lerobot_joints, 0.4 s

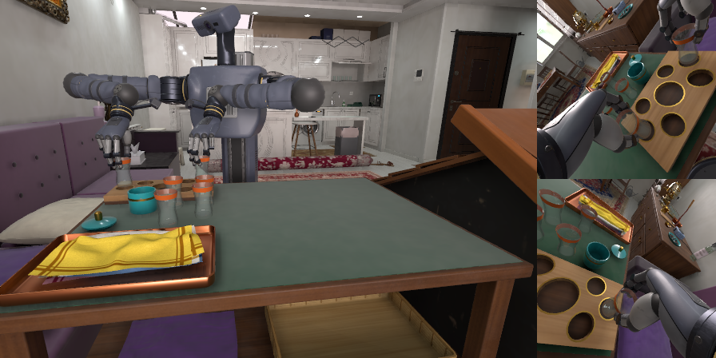R joints 96 64 -102 133 53 -68 71, 462 -201 104, 0 0 -100, 99 13 0, 37, tips 17 19 125, 24 71 126, 6 70 125, -10 43 56, -22 42 51. L joints 86 24 -93 137 47 -100 103, 383 17 105, 3 0 -100, -99 13 -3, 37, tips 15 -18 125, 24 -71 126, 6 -70 125, -10 -43 56, -22 -42 51. Torso joints 576. Base. Camera 1235 387 286, -95 -17 -26, -18 98 0
{"right_j1.pos": 96.2, "right_j2.pos": 63.5, "right_j3.pos": -101.9, "right_j4.pos": 133.1, "right_j5.pos": 53.1, "right_j6.pos": -68.0, "right_j7.pos": 70.6, "right_grip.pos": 39, "right_thumb_x.pos": 16.5, "right_thumb_y.pos": 18.6, "right_thumb_z.pos": 124.5, "right_index_x.pos": 23.9, "right_index_y.pos": 70.9, "right_index_z.pos": 125.6, "right_middle_x.pos": 5.7, "right_middle_y.pos": 70.3, "right_middle_z.pos": 125.2, "right_ring_x.pos": -10.0, "right_ring_y.pos": 43.0, "right_ring_z.pos": 55.7, "right_little_x.pos": -21.9, "right_little_y.pos": 41.8, "right_little_z.pos": 51.1, "left_j1.pos": 86.1, "left_j2.pos": 23.5, "left_j3.pos": -92.5, "left_j4.pos": 136.7, "left_j5.pos": 47.1, "left_j6.pos": -99.8, "left_j7.pos": 102.7, "left_grip.pos": 39, "left_thumb_x.pos": 15.5, "left_thumb_y.pos": -18.3, "left_thumb_z.pos": 124.7, "left_index_x.pos": 24.0, "left_index_y.pos": -70.7, "left_index_z.pos": 125.7, "left_middle_x.pos": 6.2, "left_middle_y.pos": -70.3, "left_middle_z.pos": 125.4, "left_ring_x.pos": -10.3, "left_ring_y.pos": -43.0, "left_ring_z.pos": 56.2, "left_little_x.pos": -21.9, "left_little_y.pos": -41.7, "left_little_z.pos": 50.6, "t1.pos": 576.4, "forward.pos": 0.0, "left.pos": 0.0, "turn_left.pos": 0.0}

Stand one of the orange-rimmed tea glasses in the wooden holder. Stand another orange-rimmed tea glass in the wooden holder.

{"right_j1.pos": 94.9, "right_j2.pos": 63.4, "right_j3.pos": -102.3, "right_j4.pos": 132.9, "right_j5.pos": 51.3, "right_j6.pos": -67.3, "right_j7.pos": 71.2, "right_grip.pos": 23, "right_thumb_x.pos": 17.6, "right_thumb_y.pos": 34.4, "right_thumb_z.pos": 121.5, "right_index_x.pos": 23.1, "right_index_y.pos": 64.1, "right_index_z.pos": 124.3, "right_middle_x.pos": 6.3, "right_middle_y.pos": 63.1, "right_middle_z.pos": 123.0, "right_ring_x.pos": -9.9, "right_ring_y.pos": 42.6, "right_ring_z.pos": 55.8, "right_little_x.pos": -21.2, "right_little_y.pos": 40.9, "right_little_z.pos": 51.8, "left_j1.pos": 85.0, "left_j2.pos": 23.7, "left_j3.pos": -93.8, "left_j4.pos": 136.4, "left_j5.pos": 45.2, "left_j6.pos": -99.3, "left_j7.pos": 102.8, "left_grip.pos": 24, "left_thumb_x.pos": 16.2, "left_thumb_y.pos": -34.2, "left_thumb_z.pos": 121.8, "left_index_x.pos": 22.8, "left_index_y.pos": -62.4, "left_index_z.pos": 124.1, "left_middle_x.pos": 6.1, "left_middle_y.pos": -63.1, "left_middle_z.pos": 123.3, "left_ring_x.pos": -10.4, "left_ring_y.pos": -43.3, "left_ring_z.pos": 56.1, "left_little_x.pos": -21.5, "left_little_y.pos": -41.7, "left_little_z.pos": 50.5, "t1.pos": 576.4, "forward.pos": 0.0, "left.pos": 0.0, "turn_left.pos": 0.0}
